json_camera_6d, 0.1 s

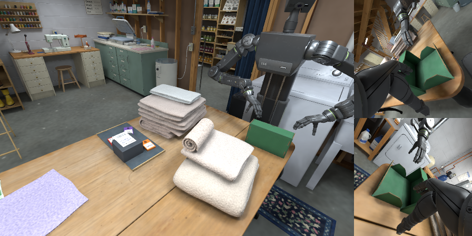R 487 -27 1108, -10 95 29, 53 30 -80, 81, tips 12 -11 103, 18 89 104, 3 90 105, -11 90 102, -23 87 86. L 704 69 956, -26 87 41, 91 36 -20, 81, tips 13 11 103, 18 -89 104, 4 -89 105, -10 -90 102, -23 -85 87. Base. Camera 654, 3 -86 -51
{"right": {"position": [0.487, -0.027, 1.108], "rotation": [0.845, -0.076, 0.529, 0.525, 0.296, -0.798], "gripper": 0.081, "thumb": [0.012, -0.011, 0.103], "index": [0.018, 0.089, 0.104], "middle": [0.003, 0.090, 0.105], "ring": [-0.011, 0.090, 0.102], "little": [-0.023, 0.087, 0.086]}, "left": {"position": [0.704, 0.069, 0.956], "rotation": [0.326, -0.319, 0.890, 0.909, 0.365, -0.202], "gripper": 0.081, "thumb": [0.013, 0.011, 0.103], "index": [0.018, -0.089, 0.104], "middle": [0.004, -0.089, 0.105], "ring": [-0.010, -0.090, 0.102], "little": [-0.023, -0.085, 0.087]}, "base": [0.000, 0.000, 0.000]}

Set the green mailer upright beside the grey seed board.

{"right": {"position": [0.487, -0.023, 1.106], "rotation": [0.819, -0.028, 0.573, 0.556, 0.281, -0.782], "gripper": 0.081, "thumb": [0.012, -0.005, 0.104], "index": [0.018, 0.084, 0.105], "middle": [0.003, 0.084, 0.105], "ring": [-0.011, 0.084, 0.102], "little": [-0.023, 0.083, 0.088]}, "left": {"position": [0.700, 0.071, 0.958], "rotation": [0.334, -0.258, 0.907, 0.897, 0.382, -0.222], "gripper": 0.078, "thumb": [0.013, 0.001, 0.104], "index": [0.018, -0.079, 0.105], "middle": [0.004, -0.084, 0.105], "ring": [-0.010, -0.085, 0.102], "little": [-0.023, -0.079, 0.090]}, "base": [0.000, 0.000, 0.000]}
